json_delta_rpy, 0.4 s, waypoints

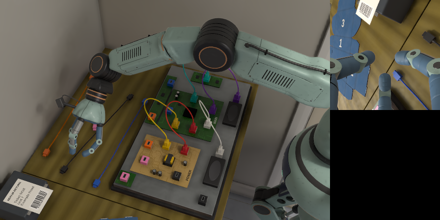R 681 225 938, 9 78 -63, -7 -62 -78, 32, tips 0 -24 147, 20 12 146, -21 12 147. Base. Camera 229 781 1907, 20 -61 -76, -95 -32 0

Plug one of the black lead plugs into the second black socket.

{"arm": {"position": {"x": -1.2, "y": -0.9, "z": 1.4}, "rotation": {"roll": 0.0, "pitch": -0.1, "yaw": 0.0}, "grip": 0.23, "thumb": {"thumb_x": 0.0, "thumb_y": 0.8, "thumb_z": -0.3}, "index": {"index_x": 0.0, "index_y": 0.1, "index_z": 0.0}, "middle": {"middle_x": -0.4, "middle_y": 0.4, "middle_z": -0.4}}, "base": {"forward": 53.0, "left": -0.7, "turn_left": 0.0}}
